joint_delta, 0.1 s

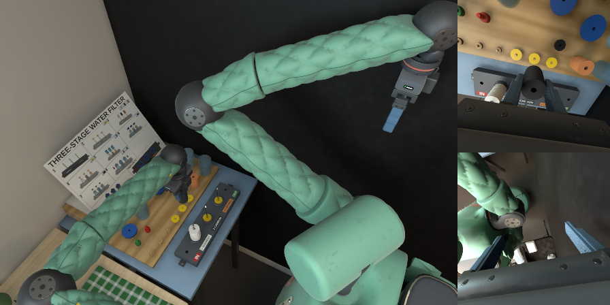R joints 124 -11 23 125 14 110 27, 102 -365 1523, 0 0 -100, 0 -100 0, 110. L joints 102 14 -99 105 -81 81 -87, 645 -159 1024, 1 0 -100, 6 -100 0, 37. Torso joints 652. Base. Camera 133 316 2059, 34 -54 -77, -86 -51 -2

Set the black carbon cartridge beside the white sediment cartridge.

R499500500500500501500500 L525498515545526506546497 B500500500
